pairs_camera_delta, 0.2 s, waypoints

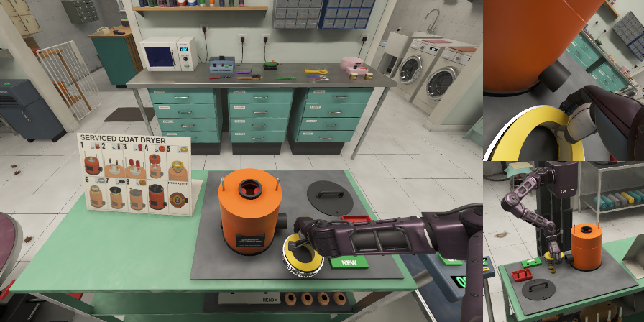R 190 251 637, 1 75 66, 0 -66 75, 16, tips 13 24 104, 19 53 105, 5 52 105, -8 34 52, -18 33 46. Base. Camera 653, 0 -75 -66

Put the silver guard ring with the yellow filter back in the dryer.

position x=+0 y=-74 z=-52 rotation rx=+0.3 ry=-0.7 rz=-0.2 grip=-15 thumb thumb_x=+2 thumb_y=+21 thumb_z=-7 index index_x=-1 index_y=-11 index_z=-4 middle middle_x=+0 middle_y=-11 middle_z=-5 ring ring_x=+0 ring_y=+0 ring_z=-3 little little_x=+0 little_y=+1 little_z=-3 | base forward=+0 left=+0 turn_left=+0.0
